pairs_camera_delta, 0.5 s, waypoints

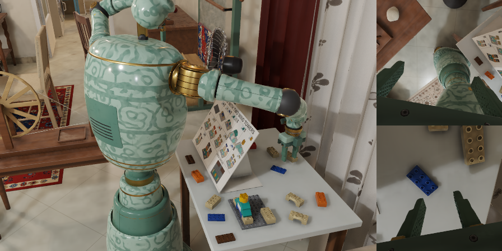R 436 135 1510, 1 88 48, 89 -22 39, 46. L -159 -386 1612, 1 87 50, 76 32 -56, 110. Base. Camera 932, -1 -87 -49

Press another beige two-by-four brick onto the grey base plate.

R: position x=+31 y=-34 z=+92 rotation rx=-0.5 ry=-2.7 rz=-2.0 | L: position x=+0 y=+0 z=+0 rotation rx=-0.1 ry=+0.0 rz=+0.0 | base forward=+0 left=+0 turn_left=+0.0
